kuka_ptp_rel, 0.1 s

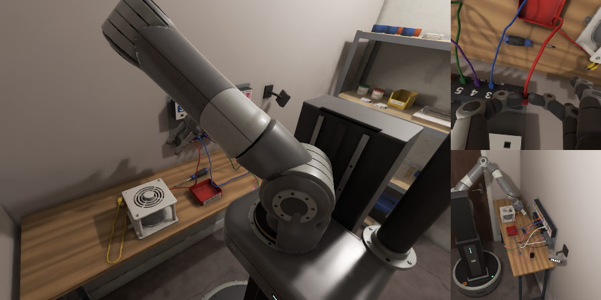R joints 57 55 -64 114 -66 -60 10, -62 -597 1060, 6 -46 -88, 98 18 -3, 8, tips 0 -17 157, 30 94 176, 0 14 160, -30 94 176. Torso joints 919. Base. Camera 359 144 1562, -54 -64 -55, -79 61 7

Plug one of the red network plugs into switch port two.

PTP_REL {A1 1.63, A2 1.78, A3 1.32, A4 -0.65, A5 2.08, A6 1.35, A7 -0.23}
GRIP(0.0)
SET_thumb({thumb_x 0.0, thumb_y 1.0, thumb_z 0.0})
SET_middle({middle_x 0.0, middle_y -1.0, middle_z 0.0})
